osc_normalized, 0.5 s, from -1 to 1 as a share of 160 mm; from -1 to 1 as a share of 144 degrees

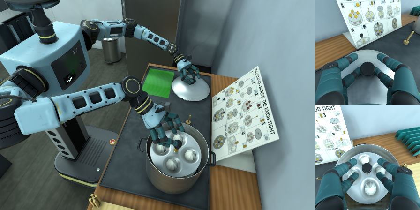R 622 -197 1038, 75 -13 -64, -17 -99 0, 44, tips 19 -30 131, 19 30 131, -19 29 131, -19 -30 131. L 649 320 882, 72 -51 -47, -57 -82 0, 41, tips 19 29 131, 19 -29 131, -19 -19 130, -19 20 131. Base. Camera 630 -539 1556, -14 66 -74, 96 27 5

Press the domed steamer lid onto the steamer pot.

[-0.124, -0.621, 0.291, -0.001, 0.001, 0.034, 0.22, 0.000, 0.000, 0.000, 0.000, 0.000, 0.000, 0.000, 0.000, 0.000, 0.000, 0.000, 0.000, 0.000, -0.296, 0.441, 0.000, 0.000, -0.007, 0.25, 0.000, 0.000, 0.000, 0.000, 0.000, 0.000, 0.000, 0.000, 0.000, 0.000, 0.000, 0.000, 0.000, 0.000, 0.000]
